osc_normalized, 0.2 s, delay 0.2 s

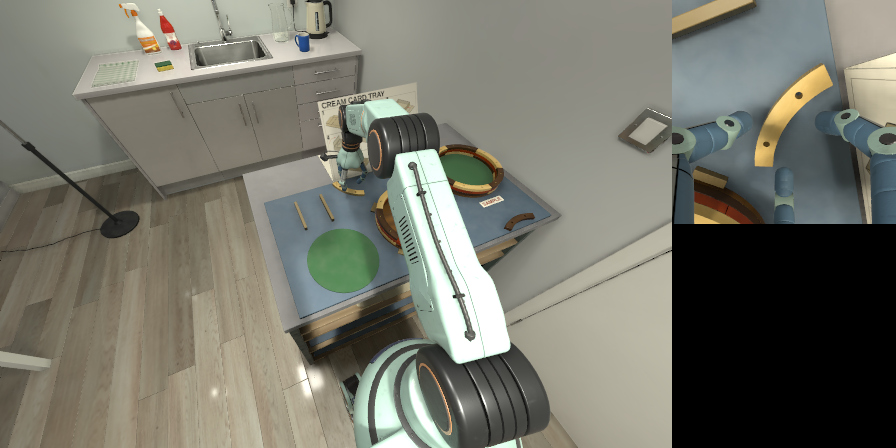R 650 -117 63, -1 1 -100, 68 -73 -1, 60, tips 0 -38 147, 33 19 147, -33 19 146. Base. Head -22 53. Camera 38 182 696, 56 -23 -80, -37 -93 0

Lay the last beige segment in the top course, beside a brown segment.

[0.004, -0.001, -0.006, -0.006, -0.009, 0.008, 0.16, 0.000, 0.000, 0.000, 0.000, 0.000, 0.000, 0.000, 0.000, 0.000, 0.000, 0.000, 0.000, 0.000, 0.000]
